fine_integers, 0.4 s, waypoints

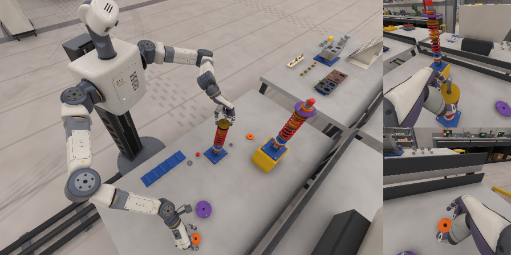R 718 -366 50, 47 33 -82, 57 -82 0, 41, tips 15 9 124, 15 85 125, 6 44 75, -10 40 66, -22 39 59. L 610 104 311, 24 -52 -82, -91 -42 0, 36, tips 15 -12 124, 15 -81 125, 7 -45 64, -10 -42 57, -22 -41 52. Base. Camera 721 -455 987, -28 54 -80, 87 49 3
71783,-36551,4978,-27049,-8500,-8520,4110,1511,851,12438,1531,8545,12533,616,4377,7459,-985,4007,6646,-2157,3856,5927,61050,10415,31147,22982,-14597,7225,3587,1524,-1197,12443,1501,-8075,12527,651,-4494,6411,-974,-4179,5726,-2173,-4112,5219,0,0,0

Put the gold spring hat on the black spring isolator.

71789,-36569,4989,-27049,-8499,-8523,4131,1507,907,12459,1534,8563,12533,642,4399,7408,-972,4005,6589,-2123,3860,5868,61027,10416,30333,22995,-14597,7233,2077,1526,-1936,12355,1567,-7402,12469,654,-4495,6402,-984,-4157,5782,-2124,-4062,5254,-3,-1,-2
